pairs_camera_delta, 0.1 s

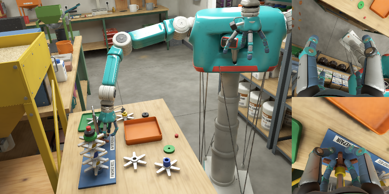R -189 180 1207, -6 93 37, -13 36 -93, 34, tips 0 -24 123, 24 0 123, 0 24 123, -23 0 123. L 372 -173 915, 8 89 46, -98 -1 19, 126, tips 0 73 123, 73 0 123, 0 -73 123, -73 0 123. Base. Camera 1597, -8 -89 -46

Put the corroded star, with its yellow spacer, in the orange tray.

R: position x=-5 y=+1 z=-3 rotation rx=+0.0 ry=-0.4 rz=-0.3 grip=-1 thumb thumb_x=+0 thumb_y=+1 thumb_z=+0 index index_x=+0 index_y=+0 index_z=+0 middle middle_x=+0 middle_y=+1 middle_z=+0 ring ring_x=+0 ring_y=+0 ring_z=+0 | base forward=+0 left=+0 turn_left=+0.0
